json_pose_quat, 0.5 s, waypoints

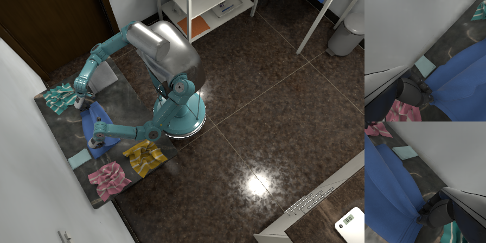R 596 -155 813, -23 1 -97, 97 6 -23, 1, tips 17 37 125, 22 52 126, 9 53 126. L 640 134 851, -23 0 -97, -97 9 23, 0, tips 16 -38 125, 21 -52 126, 5 -50 124. Base. Camera 488 832 2409, -19 -31 -93, -81 58 -3
{"right": {"position": [0.596, -0.155, 0.813], "rotation": [0.085, -0.683, -0.721, 0.077], "gripper": 0.001, "thumb": [0.017, 0.037, 0.125], "index": [0.022, 0.052, 0.126], "middle": [0.009, 0.053, 0.126]}, "left": {"position": [0.640, 0.134, 0.851], "rotation": [0.084, 0.670, -0.733, -0.080], "gripper": 0.000, "thumb": [0.016, -0.038, 0.125], "index": [0.021, -0.052, 0.126], "middle": [0.005, -0.050, 0.124]}, "base": [0.000, 0.000, 0.000]}

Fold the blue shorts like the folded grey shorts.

{"right": {"position": [0.602, -0.153, 0.801], "rotation": [0.111, -0.680, -0.718, 0.102], "gripper": 0.000, "thumb": [0.021, 0.077, 0.104], "index": [0.018, 0.027, 0.113], "middle": [0.005, 0.040, 0.119]}, "left": {"position": [0.662, 0.137, 0.818], "rotation": [0.110, 0.668, -0.729, -0.105], "thumb": [0.020, -0.078, 0.104], "index": [0.018, -0.025, 0.112], "middle": [0.005, -0.039, 0.118]}}
